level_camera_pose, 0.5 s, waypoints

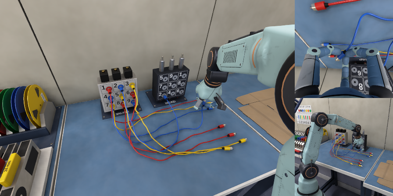R 243 424 489, 5 97 25, -96 -3 29, 8, tips 0 -15 133, 9 7 130, -5 8 130. Base. Head -18 38. Camera 488, 0 62 79, 100 0 0
R561606372505597525404497529008t500500500i500500500m500500500 B500500500 E500500

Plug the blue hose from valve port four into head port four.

R544606376493592539404504474000t500510494i494494495m503492495
